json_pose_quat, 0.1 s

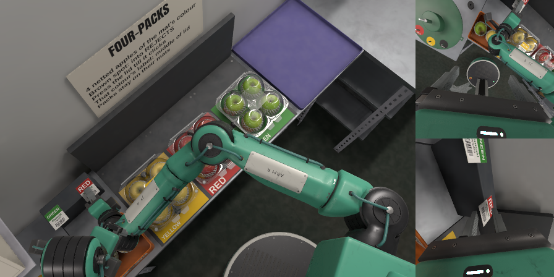R 788 -39 109, 81 -35 -48, 44 -18 88, 31. L 575 75 406, 0 0 -100, 0 -100 0, 110. Base. Camera 380 -12 1193, 13 -29 -95, -92 -40 0
{"right": {"position": [0.788, -0.039, 0.109], "rotation": [0.427, 0.715, 0.478, 0.279], "gripper": 0.031}, "left": {"position": [0.575, 0.075, 0.406], "rotation": [0.000, -1.000, 0.000, 0.001], "gripper": 0.110}, "base": [0.000, 0.000, 0.000]}

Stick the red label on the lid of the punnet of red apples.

{"right": {"position": [0.788, -0.038, 0.110], "gripper": 0.000}, "left": {"rotation": [0.001, -1.000, 0.000, 0.001]}}
